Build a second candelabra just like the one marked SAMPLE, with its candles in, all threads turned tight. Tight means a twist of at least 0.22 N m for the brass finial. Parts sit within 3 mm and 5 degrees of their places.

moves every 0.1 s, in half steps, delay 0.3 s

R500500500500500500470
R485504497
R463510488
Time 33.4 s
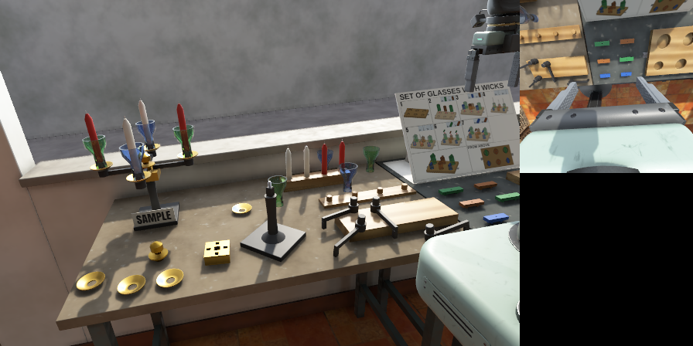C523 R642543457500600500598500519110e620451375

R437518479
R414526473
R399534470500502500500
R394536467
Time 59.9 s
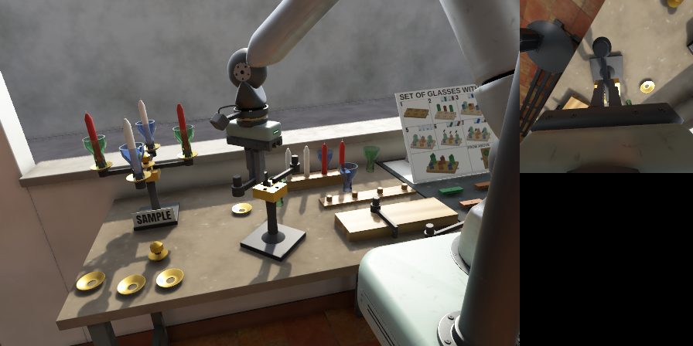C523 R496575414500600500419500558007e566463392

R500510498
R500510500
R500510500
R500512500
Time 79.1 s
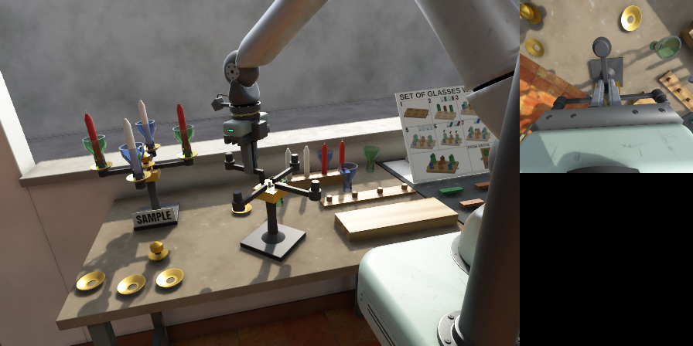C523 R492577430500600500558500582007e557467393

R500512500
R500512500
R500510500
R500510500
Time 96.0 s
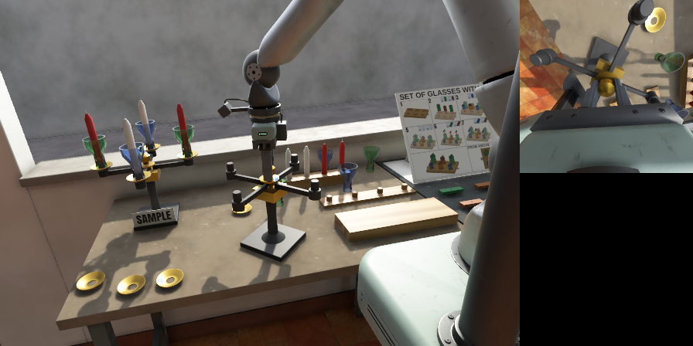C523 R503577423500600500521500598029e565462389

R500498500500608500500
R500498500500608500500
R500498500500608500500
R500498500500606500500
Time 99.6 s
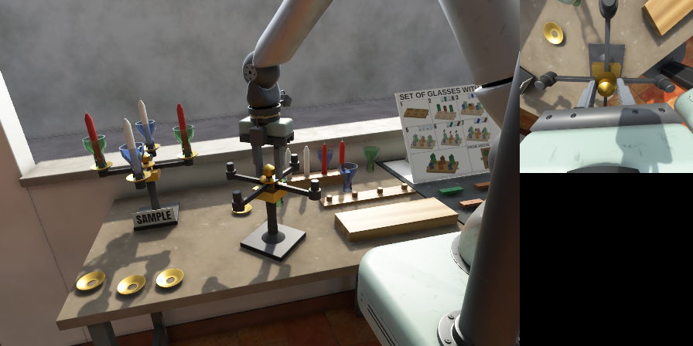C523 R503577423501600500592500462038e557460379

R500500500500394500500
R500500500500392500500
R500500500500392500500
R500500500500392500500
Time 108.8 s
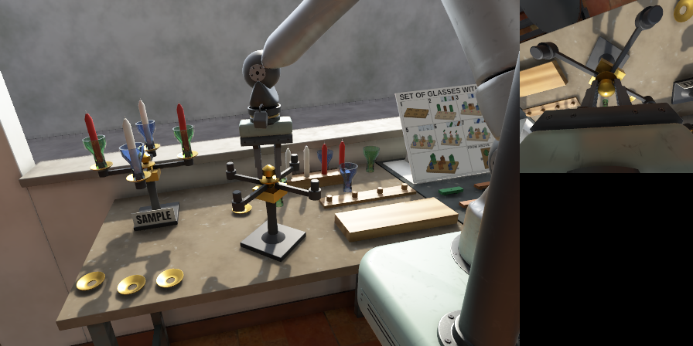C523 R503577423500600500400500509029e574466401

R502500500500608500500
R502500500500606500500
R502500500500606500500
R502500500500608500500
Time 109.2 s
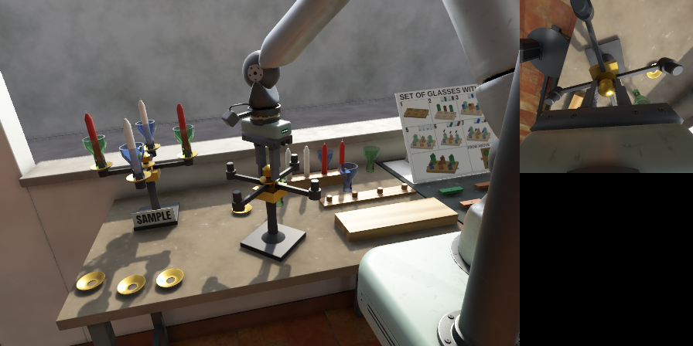C523 R503577423500600500438500579029e569463395

R502500500500608498500
R502500500500606498500
R502500500500606500500
R502500500500608500500
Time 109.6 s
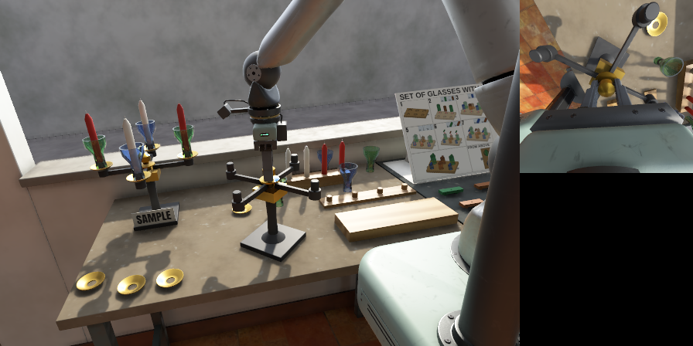C523 R502577423500600500515500599029e565462389

R502500498500608500500
R502500498500608500500
R502500498500608500500
R502500498500606500500
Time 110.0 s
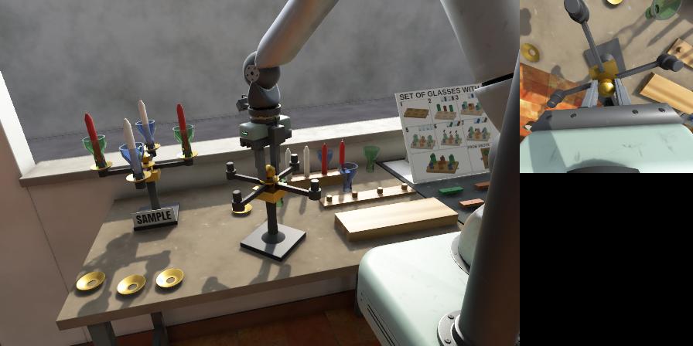C523 R503577423500600500582500557029e561461385

R502500498500606500500
R500498498500608500500
R500498498500608500500
R500498498500606500500e490500488
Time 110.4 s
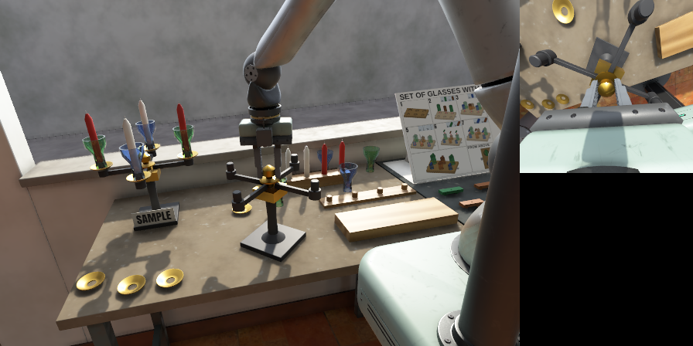C523 R503577423500600500598500478029e558460380

R500498498500606500500
R500498498500606500500
R500498498500602500500
R500498500500592500500
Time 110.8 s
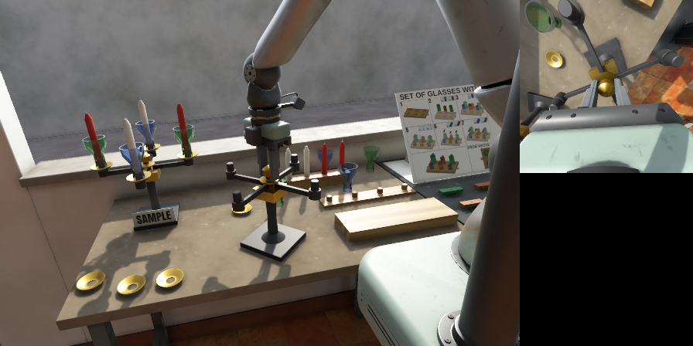C523 R503577423500600500551500414029e555460377

R500498500500556500500
R500498500500518500500
hold
hold
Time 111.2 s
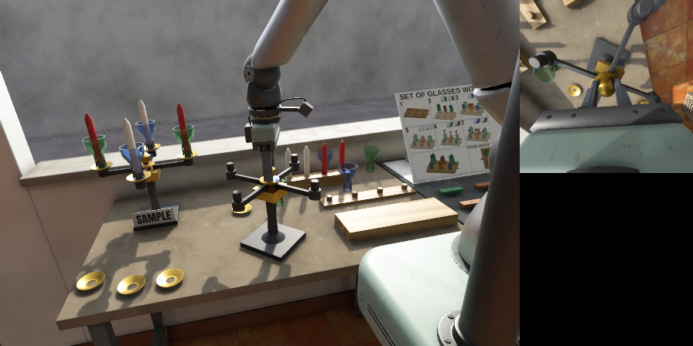C523 R503577423500600500482500402029e552461373

hold
hold
R500496500
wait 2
R500498500500484500510
R500498500500466500509
R500498500500446500500
R500500500500428500500
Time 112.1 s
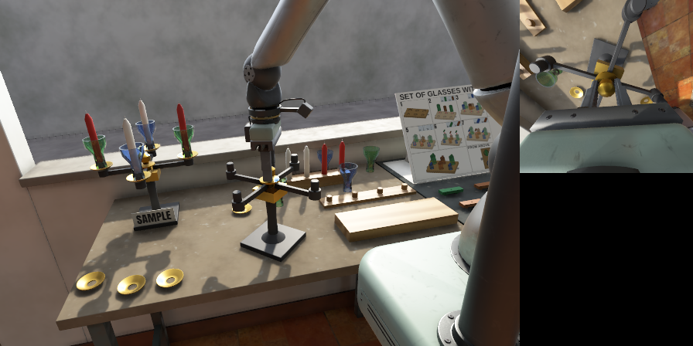C523 R503577423500600500481500402029e551461373

R500502500500412500500
R500502500500400498500
R500500500500394498500
R500500500500392500500
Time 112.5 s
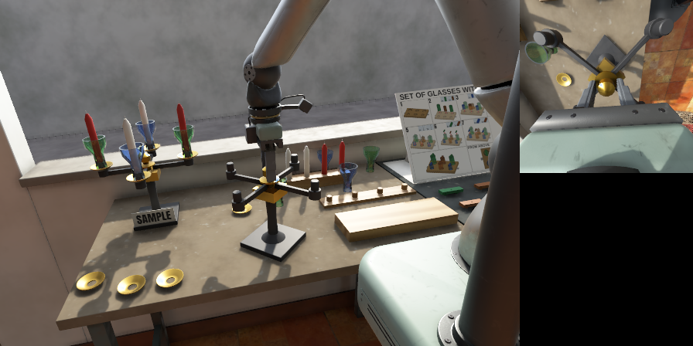C523 R503577423500600500527500404038e553460375

R500500500498392500500
R500500500498392500500
R500500500500392500500
R500500500500392500500
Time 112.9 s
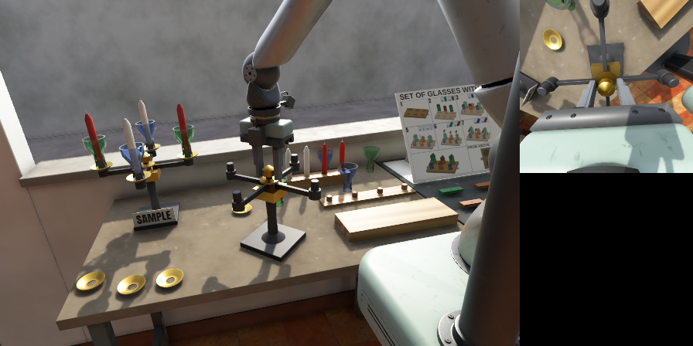C523 R503577423500600500588500453038e556460378

R500500500500394500500
R500500500500394500500
R500500498500394500500
R500500500500392500500
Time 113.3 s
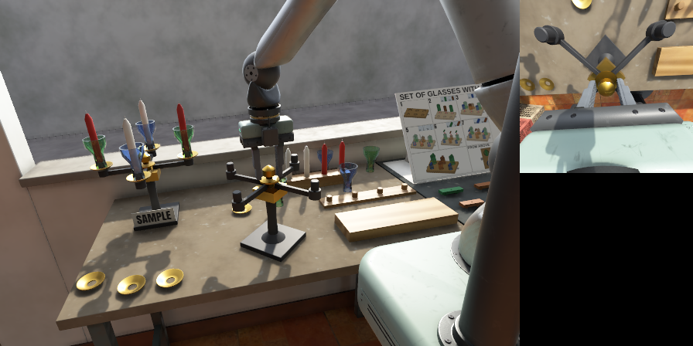C523 R503577423500600500595500533038e559461383

R502500500500392498500
R502500500500392498500
R500502500498394500500
R500500500498394500500
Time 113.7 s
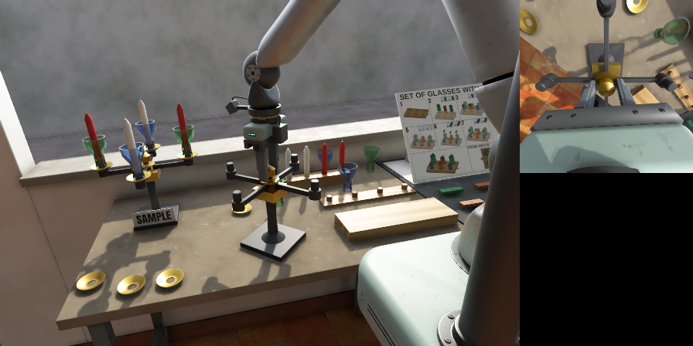C523 R503577423500600500541500591038e563461387

R498500500500392500500
R500500500500392500500e522510531
R500500500500394500500
R500500500500394500500
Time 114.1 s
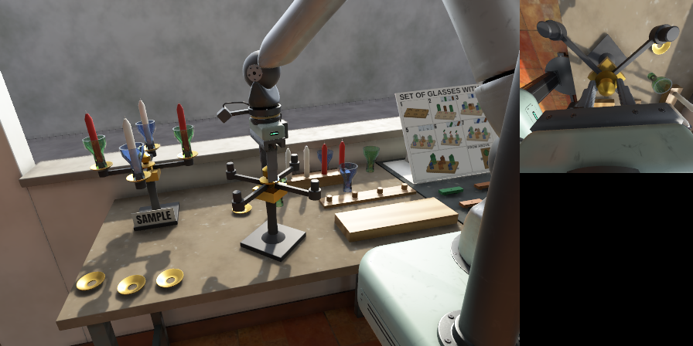C523 R503577423500600500461500592038e567462392

R500500500500392500500
R500500500500394500500
R500500500498398500500
R500500500498408500500
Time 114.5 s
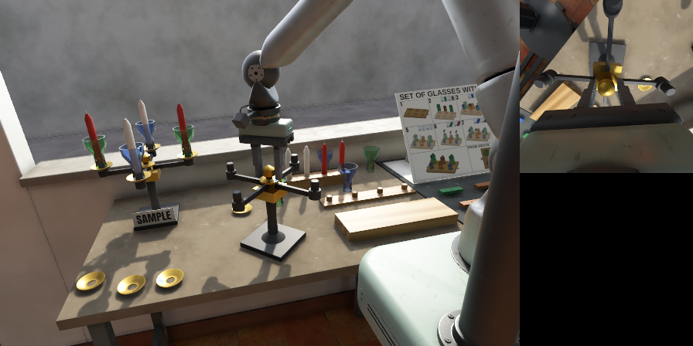C523 R503577423501600500406500534038e571465398

R500500502500446500500
R500502500500482500500
hold
hold
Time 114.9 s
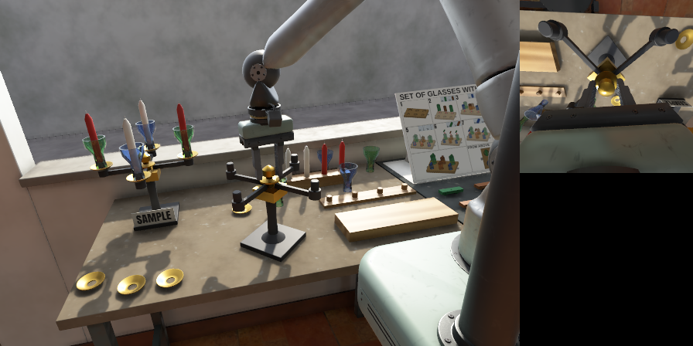C523 R503577423500600500406500465038e576468405

hold
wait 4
R500502500500516500484
R500502500500534500500
R500500500502554500500
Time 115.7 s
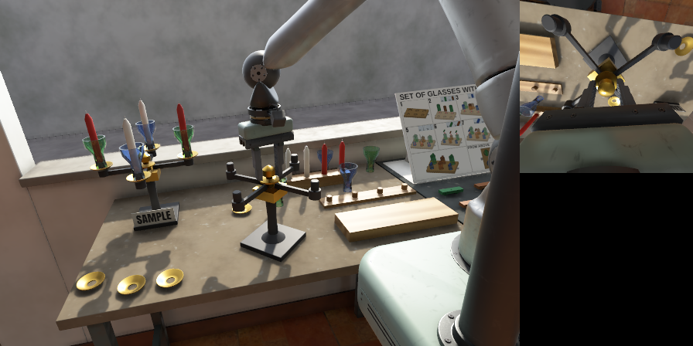C523 R503577423500600500408500462038e576469406

R500500500502572500500
R500500498500590500500
R500500500500602500504
R500500500500606500500
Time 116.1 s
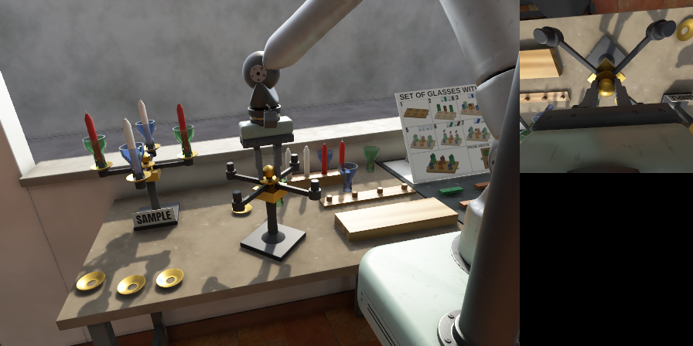C523 R503577423500600500401500486029e575467403

R500500500500606500500
R500500500500606500500
R500500500500608500500
R502500500502608498500
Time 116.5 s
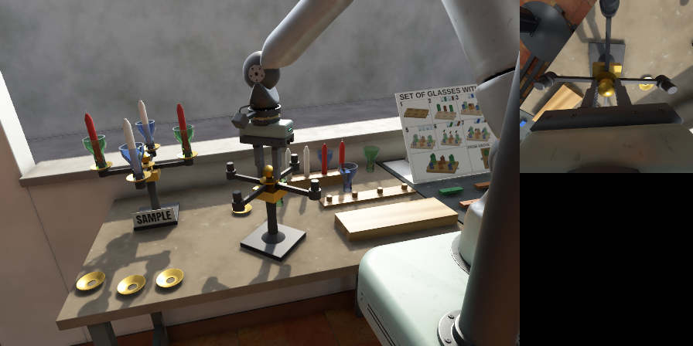C523 R503577423500600500417500556029e570464397

R502498500500608498500
R500498500500608500500
R500498498500606500500
R500498498500608500500
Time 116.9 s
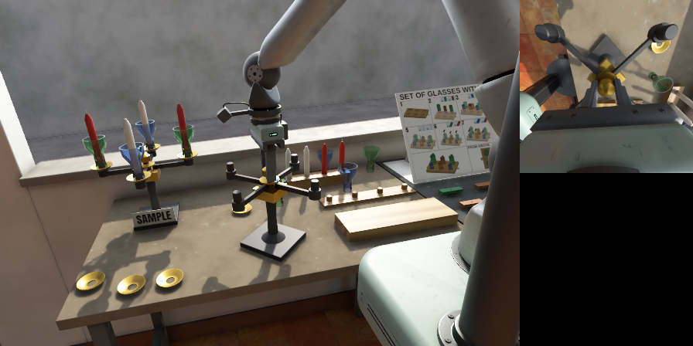C523 R503578423500600500484500599029e566462391

R502498500500608500500
R502498500500606500500
R500498500500606500500
R500498498500608500500
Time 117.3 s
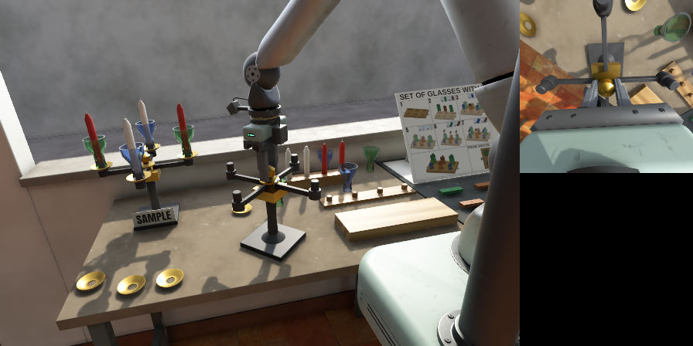C523 R503578423500600500562500579029e562461386

R500498498500608500500
R500498500500608500500
R500498500500606500500
R500498500500606500500
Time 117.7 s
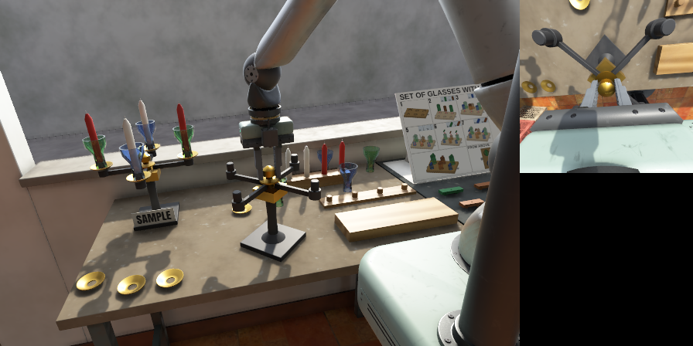C523 R503578423500600500600500509029e558460382

R500498500500608498500
R500498500500608498500
R500498500500606500500
R500498500500602500500
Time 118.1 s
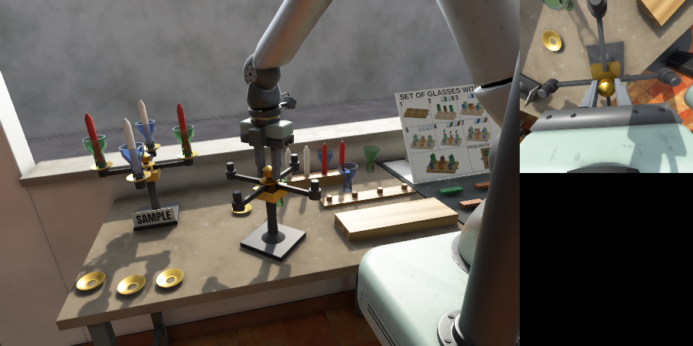C523 R503578423500600500575500433029e555460378

R500498500500592500500
R500498500500556500500
hold
hold
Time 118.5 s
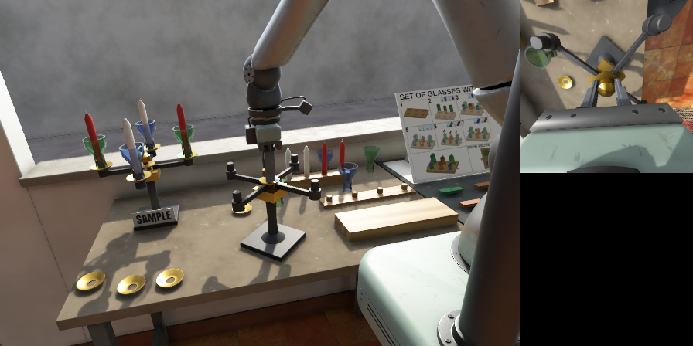C523 R503578423500600500503500400029e552461374

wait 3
R500496500
hold
hold
R500496500500484500510
R500498500500466500509
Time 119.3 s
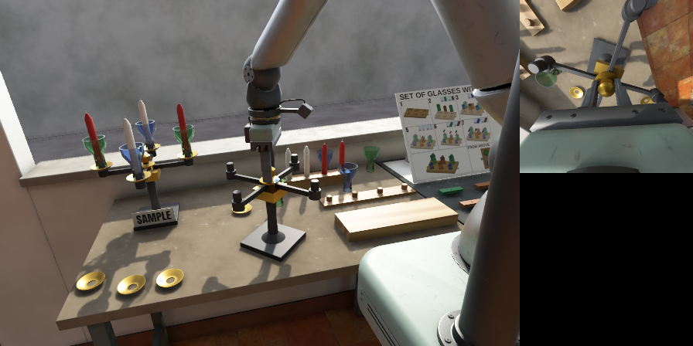C523 R503578423500600500479500402029e551461372

R502498500500446500500
R500500500500428498500
R500500500500412500500
R500502500500398500500
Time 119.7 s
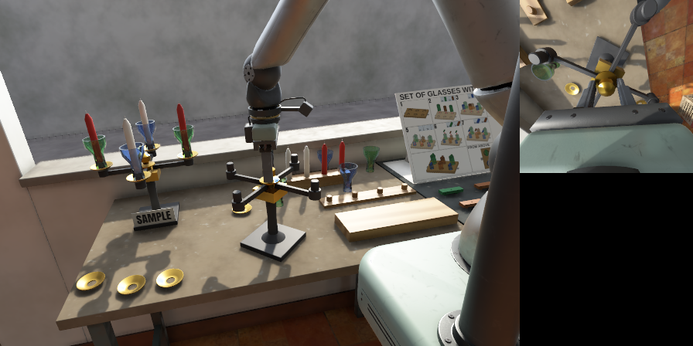C523 R503577423500600500497500400038e551461373

R502500500500394500500
R500500498500394500500e520500523
R500500500500392500500
R500500500500392500500
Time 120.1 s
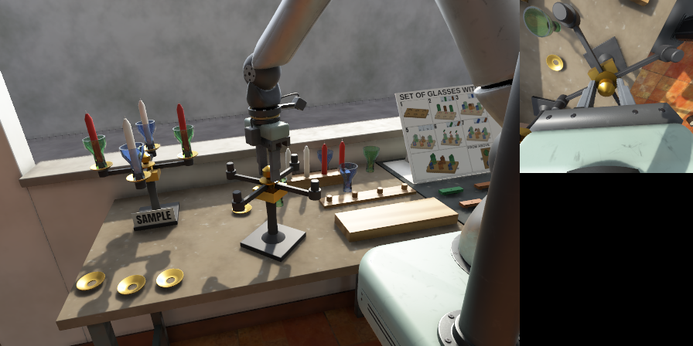C523 R503577423500600500562500422038e554460376

R500500500500392500500
R500500500500392500500
R500500500500394498500
R500500500500394498500
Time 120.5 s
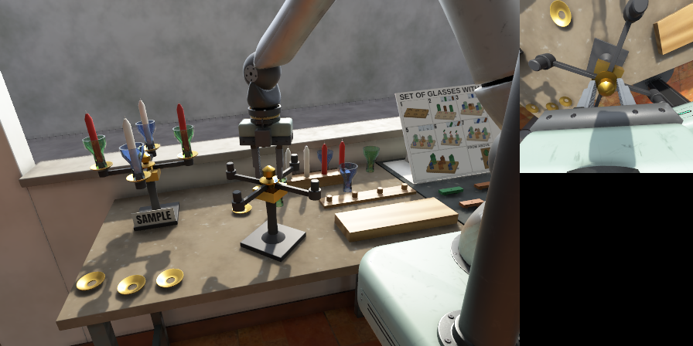C523 R503577423500600500600500492038e558460381

R500500500498392500500
R500500500498392500500
R500502500500394500500
R500502500500394500500
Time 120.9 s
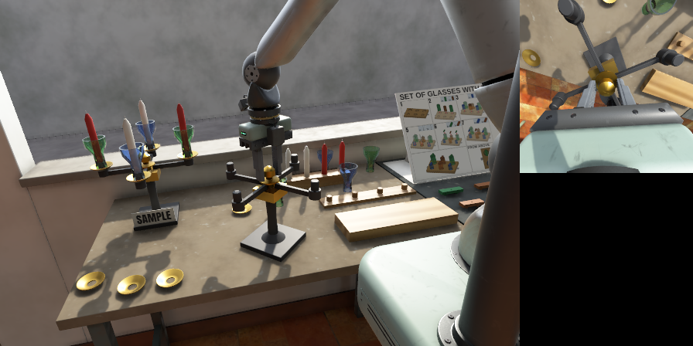C523 R503577423500600500574499567038e561461385

R500500500500392500500
R500498500500392500500
R500500500500394500500
R500502500500394500500
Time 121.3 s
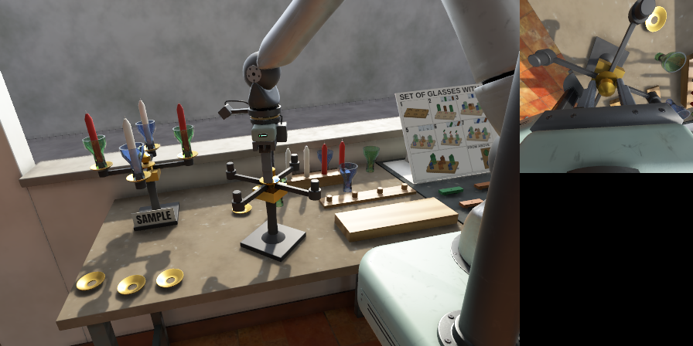C523 R503578423500600500501500600038e565462390

R500500500500392500500
R500500500500392500500
R500500500500394500500
R500500500500394500500
